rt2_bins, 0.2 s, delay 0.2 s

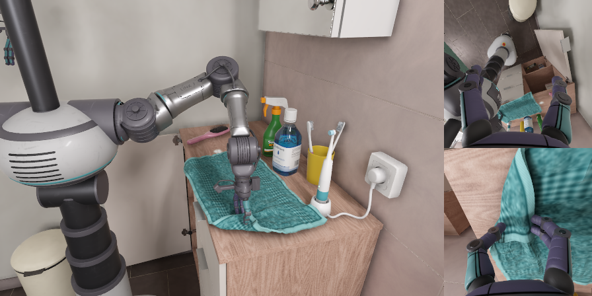R -90 -421 849, -11 -2 -99, 98 15 -11, 31, tips 0 -21 96, 8 21 96, -8 21 96. L 262 170 1188, 0 0 -100, 94 -34 0, 83, tips 0 50 96, 8 -49 97, -8 -49 97. Camera -618 -322 1290, 90 -8 -43, -10 -100 -1

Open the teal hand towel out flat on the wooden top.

0 131 137 127 128 136 128 159 128 128 128 128 128 128 128 128 128 128 128 128 128 128 128 0 128 128 128 128 128 128 128 128 128
